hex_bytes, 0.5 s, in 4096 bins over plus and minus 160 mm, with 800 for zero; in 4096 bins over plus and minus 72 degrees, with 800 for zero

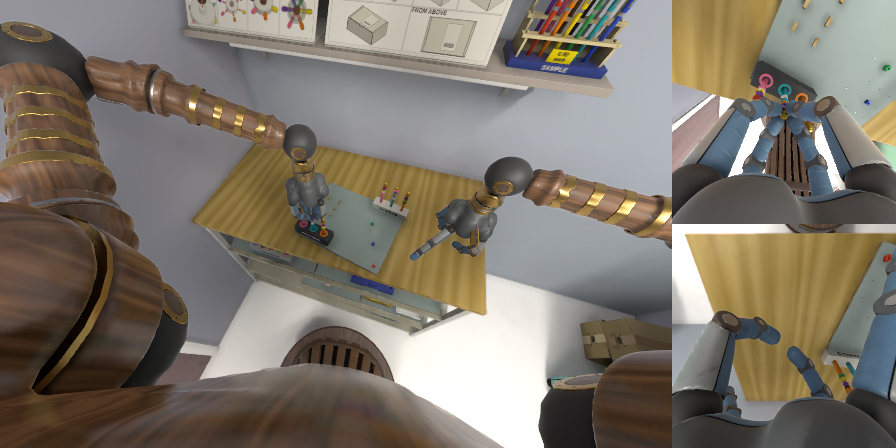R 361 627 340, 0 100 0, -44 0 90, 21, tips 0 -20 163, 146 0 157, 0 20 162, -146 0 158. L -87 622 444, 0 100 0, 70 0 71, 13, tips 0 17 178, 16 -1 178, -2 -16 179, -16 3 178. Base. Camera 1618, 0 84 54, 100 0 0

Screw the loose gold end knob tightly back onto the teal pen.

800800800800800800E4880080080080080080080080080080080080086D7EB66A800800800E7C80080E7FF81C80F7FF80F7DB7FE7E57E980C800800800
